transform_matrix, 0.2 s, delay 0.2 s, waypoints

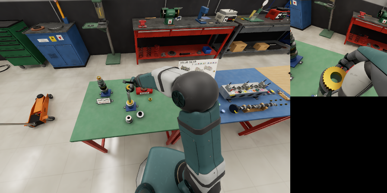R 483 469 279, -11 42 -90, 97 26 0, 58, tips 14 8 125, 21 81 126, 4 81 125. Base. Camera 12 196 841, 59 19 -79, 30 -95 0
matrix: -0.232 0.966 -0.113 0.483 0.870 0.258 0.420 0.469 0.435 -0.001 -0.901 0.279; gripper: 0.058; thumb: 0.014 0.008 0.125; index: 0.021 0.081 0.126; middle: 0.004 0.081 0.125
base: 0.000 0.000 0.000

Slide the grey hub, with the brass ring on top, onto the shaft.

matrix: -0.253 0.959 -0.127 0.474 0.860 0.283 0.424 0.488 0.442 -0.002 -0.897 0.270; gripper: 0.043; thumb: 0.017 0.042 0.119; index: 0.020 0.059 0.122; middle: 0.004 0.067 0.122
